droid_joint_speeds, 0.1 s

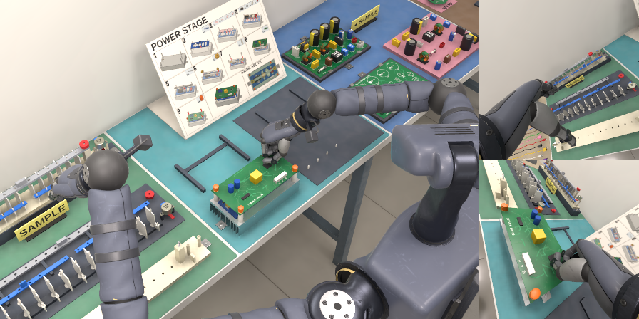R joints 78 46 -85 101 78 -49 17, 555 -103 77, -6 11 -99, 74 67 3, 0, tips 35 65 102, 21 42 64, 6 39 62, -10 37 59, -22 37 55. L joints 97 67 -59 94 74 -97 30, 537 420 354, 0 0 -100, -99 -17 0, 96, tips 15 12 123, 21 -106 124, 4 -106 125, -13 -107 122, -28 -104 102. Torso joints 630. Base. Camera -208 688 1333, 49 -44 -75, -65 -76 1

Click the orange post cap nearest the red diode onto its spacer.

[-0.05, -0.01, -0.01, -0.03, -0.03, 0.04, -0.02, 1.00, 0.000, 0.000, 0.000, 0.000, 0.000, 0.000, 0.000, 0.000, 0.000, 0.000, 0.000, 0.000, 0.000, 0.000, 0.000, 0.00, -0.01, 0.00, -0.02, -0.01, 0.00, 0.00, 0.00, 0.000, 0.000, 0.000, 0.000, 0.000, 0.000, 0.000, 0.000, 0.000, 0.000, 0.000, 0.000, 0.000, 0.000, 0.000, -0.001, 0.000, 0.000, 0.00]
